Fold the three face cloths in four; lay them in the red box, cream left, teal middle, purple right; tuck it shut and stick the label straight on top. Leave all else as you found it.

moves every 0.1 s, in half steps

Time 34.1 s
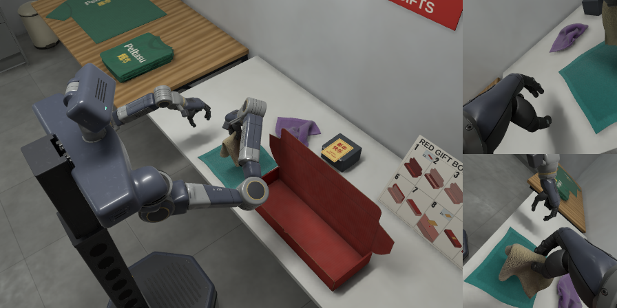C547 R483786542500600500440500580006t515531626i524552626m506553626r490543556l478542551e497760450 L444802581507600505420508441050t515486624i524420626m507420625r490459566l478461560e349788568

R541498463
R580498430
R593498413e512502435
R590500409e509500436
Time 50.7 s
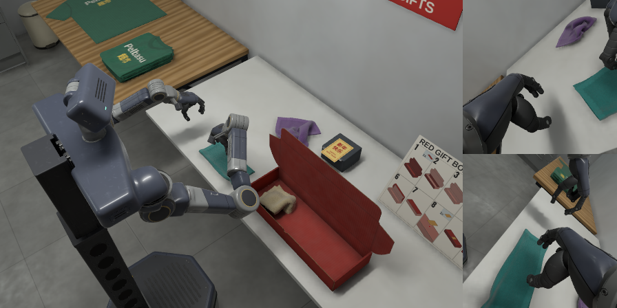C547 R468808548500600500441500581068t515505624i524588625m506588625r490540566l479539560e489775453 L437802591507600505420509441050t515486624i524421625m506421625r490460566l478460559e342787566

hold
hold
hold
L501500496
hold
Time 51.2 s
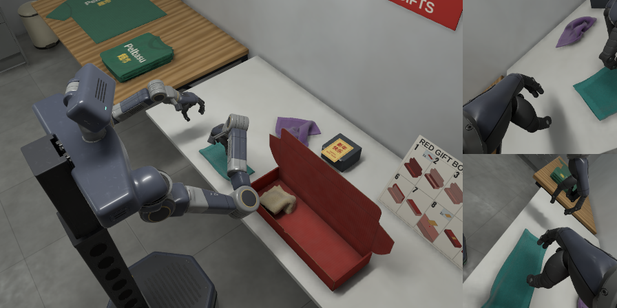C547 R468808547500600500441500581068t515505624i524588625m506588625r490540566l479539560e489775453 L438802591507600506420509441050t515486624i524421625m506421625r490460566l478460559e342787566

hold
hold
R503540510e494506506
R509580522
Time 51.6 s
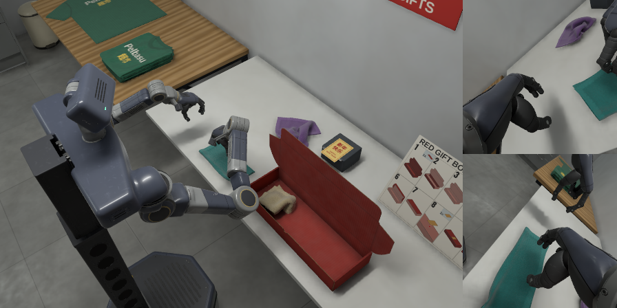C547 R468814549500600500441500581068t515505624i524588625m506588625r490540566l479539560e489776454 L438802590507600506420509441050t515486624i524421625m506421625r490460566l478460559e342787566

R509596522500498500500
R508588518
R503560510
R501532502
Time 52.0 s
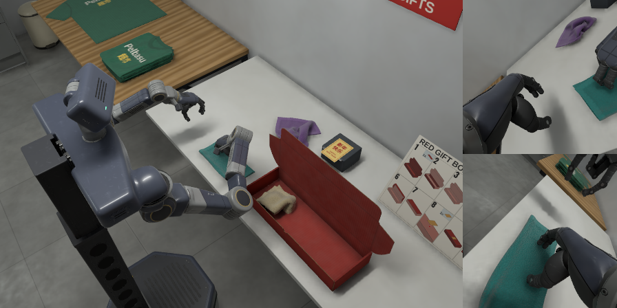C547 R470831553500600500440500580068t515505624i524588625m506588625r490540566l479539560e484781457 L438802591507600505420509441050t515486624i524421625m506421625r490460566l478460559e342787566

R499520498
R499516496
R501510496
hold
